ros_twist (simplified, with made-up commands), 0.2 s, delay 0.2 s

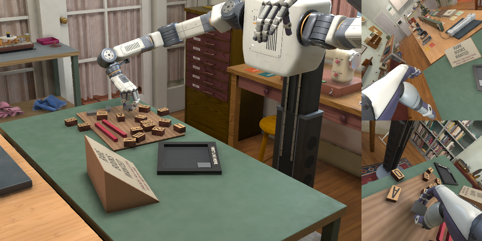R 449 -450 57, 0 0 -100, -28 96 0, 31, tips 15 24 124, 23 70 125, 6 70 125, -10 42 56, -22 42 51. L 478 346 500, 0 0 -100, -100 0 0, 96, tips 15 12 123, 21 -106 124, 4 -106 125, -13 -107 122, -28 -104 102. Base. Camera 1408 1172 744, -56 -74 -37, -80 60 1

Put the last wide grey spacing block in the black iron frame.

right_twist: {linear: {x: -0.018, y: 0.239, z: 0.009}, angular: {x: 0.02, y: 0.03, z: -0.47}}
right_gripper: {position: 0.017}
right_thumb: {thumb_x: 0.000, thumb_y: 0.000, thumb_z: 0.000}
right_index: {index_x: 0.000, index_y: 0.000, index_z: 0.000}
right_middle: {middle_x: 0.000, middle_y: 0.000, middle_z: 0.000}
right_ring: {ring_x: 0.000, ring_y: 0.000, ring_z: 0.000}
right_little: {little_x: 0.000, little_y: 0.000, little_z: 0.000}
left_twist: {linear: {x: 0.000, y: 0.000, z: 0.000}, angular: {x: 0.00, y: 0.00, z: 0.00}}
left_gripper: {position: 0.096}
left_thumb: {thumb_x: 0.000, thumb_y: 0.000, thumb_z: 0.000}
left_index: {index_x: 0.000, index_y: 0.000, index_z: 0.000}
left_middle: {middle_x: 0.000, middle_y: 0.000, middle_z: 0.000}
left_ring: {ring_x: 0.000, ring_y: 0.000, ring_z: 0.000}
left_little: {little_x: 0.000, little_y: 0.000, little_z: 0.000}
cmd_vel: {linear: {x: 0.000, y: 0.000}, angular: {z: 0.00}}
